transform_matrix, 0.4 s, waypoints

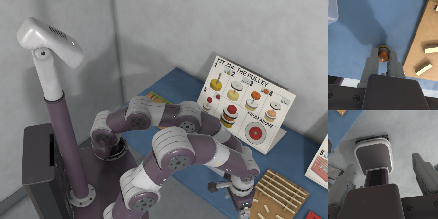R 428 -170 233, 0 0 -100, 0 -100 0, 94. L 522 14 30, -1 1 -100, 57 -82 -1, 18. Base. Camera 60 -737 1319, 16 69 -70, 97 -23 0
right matrix: 1.000 0.000 -0.001 0.428 0.000 -1.000 0.000 -0.170 -0.001 0.000 -1.000 0.233; gripper: 0.094
left matrix: 0.819 0.574 -0.014 0.522 0.574 -0.819 0.007 0.014 -0.008 -0.014 -1.000 0.030; gripper: 0.018
base: 0.000 0.000 0.000

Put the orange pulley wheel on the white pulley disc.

right matrix: 1.000 0.000 -0.001 0.428 0.000 -1.000 -0.002 -0.170 -0.001 0.002 -1.000 0.233
left matrix: 0.819 0.574 -0.013 0.522 0.574 -0.819 0.006 0.014 -0.007 -0.012 -1.000 0.025; gripper: 0.033
